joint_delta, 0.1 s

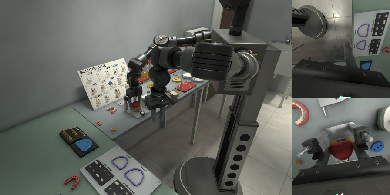R joints 89 -6 -122 55 -62 17 14, 606 -46 68, 0 0 -100, -63 -78 0, 71. L joints 122 54 -122 124 -76 13 99, 430 370 252, 0 0 -100, 84 54 0, 28. Torso joints 833. Base. Camera 413 1059 755, 9 -86 -50, -99 -10 0

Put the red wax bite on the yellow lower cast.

R499499499499501500500510 L500500500499500500499500 B500500500
